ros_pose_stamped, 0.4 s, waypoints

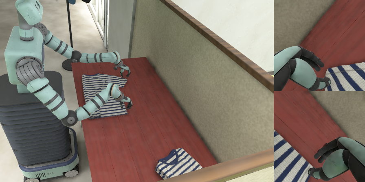R 564 -232 849, 0 1 -100, 100 0 0, 23, tips 12 22 105, 18 57 106, 4 57 106. L 648 113 849, 0 0 -100, -100 0 0, 26, tips 12 -20 104, 17 -59 105, 4 -59 105. Base. Camera 254 -1164 1818, 29 71 -64, 95 -28 11
right_pose: {position: {x: 0.5638, y: -0.2322, z: 0.8490}, orientation: {x: -0.707, y: -0.707, z: -0.001, w: 0.003}}
right_gripper: {position: 0.0225}
right_thumb: {thumb_x: 0.0124, thumb_y: 0.0218, thumb_z: 0.1047}
right_index: {index_x: 0.0179, index_y: 0.0569, index_z: 0.1056}
right_middle: {middle_x: 0.0035, middle_y: 0.0568, middle_z: 0.1058}
left_pose: {position: {x: 0.6481, y: 0.1126, z: 0.8489}, orientation: {x: -0.706, y: 0.708, z: 0.001, w: 0.001}}
left_gripper: {position: 0.0258}
left_thumb: {thumb_x: 0.0121, thumb_y: -0.0204, thumb_z: 0.1041}
left_index: {index_x: 0.0175, index_y: -0.0588, index_z: 0.1053}
left_middle: {middle_x: 0.0036, middle_y: -0.0587, middle_z: 0.1052}
base: {forward: 0.0000, left: 0.0000, turn_left: 0.000}

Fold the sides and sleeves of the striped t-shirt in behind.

right_pose: {position: {x: 0.5638, y: -0.2322, z: 0.8370}, orientation: {x: -0.707, y: -0.707, z: -0.002, w: 0.001}}
right_gripper: {position: 0.0227}
right_thumb: {thumb_x: 0.0124, thumb_y: 0.0214, thumb_z: 0.1047}
right_index: {index_x: 0.0178, index_y: 0.0569, index_z: 0.1057}
left_pose: {position: {x: 0.6481, y: 0.1126, z: 0.8369}, orientation: {x: -0.706, y: 0.709, z: 0.001, w: -0.001}}
left_gripper: {position: 0.0260}
left_thumb: {thumb_x: 0.0122, thumb_y: -0.0201, thumb_z: 0.1041}
left_index: {index_x: 0.0174, index_y: -0.0582, index_z: 0.1051}
left_middle: {middle_x: 0.0031, middle_y: -0.0593, middle_z: 0.1047}
base: {forward: -0.0003, left: 0.0000, turn_left: 0.000}
